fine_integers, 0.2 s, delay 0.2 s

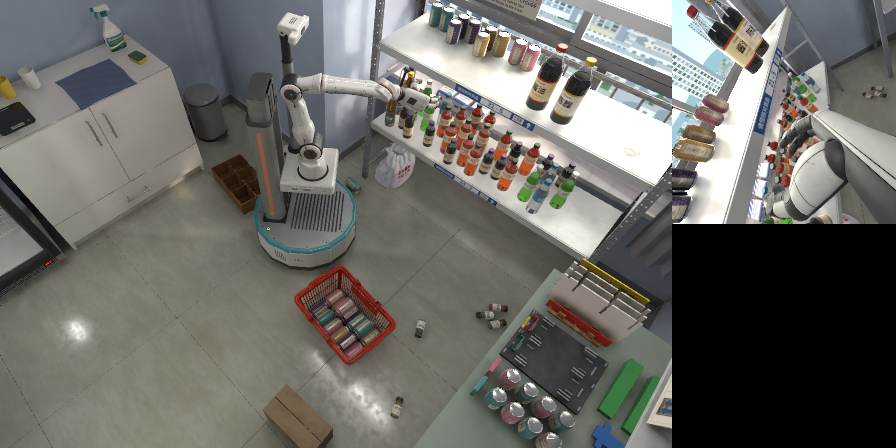R 611 171 1048, 38 89 -26, 79 -46 -41, 84, tips 21 14 177, 34 119 178, 9 119 178, -14 57 94, -30 55 85. Base. Camera 329 -1603 2333, -5 59 -81, 100 9 1
61138,17113,104841,-18425,-7008,-10571,8361,2087,1406,17666,3407,11893,17798,869,11901,17756,-1404,5736,9380,-3023,5542,8470,0,0,0

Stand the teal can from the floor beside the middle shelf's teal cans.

59747,18370,96408,-18796,-5034,-8741,8408,2099,1370,17667,3405,11915,17798,865,11922,17760,-1417,5753,9325,-2988,5544,8429,-4,-3,0
